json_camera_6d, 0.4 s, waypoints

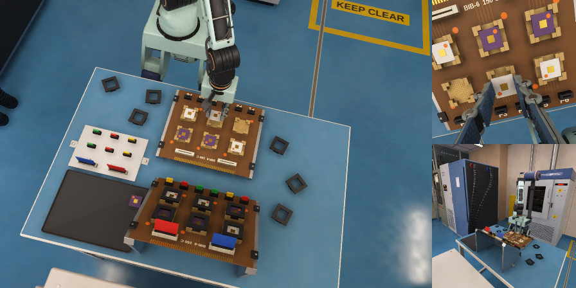R -1 -101 1118, -7 41 91, -97 -23 3, 34. Base. Camera 1918, 7 -40 -91
{"arm": {"position": [-0.001, -0.101, 1.118], "rotation": [-0.221, 0.884, -0.413, -0.973, -0.230, 0.028], "gripper": 0.034}, "base": [0.000, 0.000, 0.000]}

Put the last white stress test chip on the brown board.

{"arm": {"position": [0.002, -0.096, 1.132], "rotation": [-0.222, 0.886, -0.408, -0.973, -0.230, 0.030], "gripper": 0.025}, "base": [0.000, 0.000, 0.000]}
